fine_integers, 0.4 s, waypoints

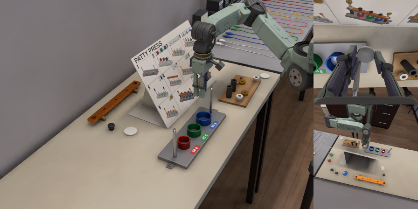R 573 185 959, 0 -1 -100, -2 -100 1, 35. Base. Camera 51 1339 1756, 44 -70 -56, -86 -51 -4
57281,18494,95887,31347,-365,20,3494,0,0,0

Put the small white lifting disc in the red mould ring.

54603,33207,95785,31462,-229,-17,3247,-11,7,1
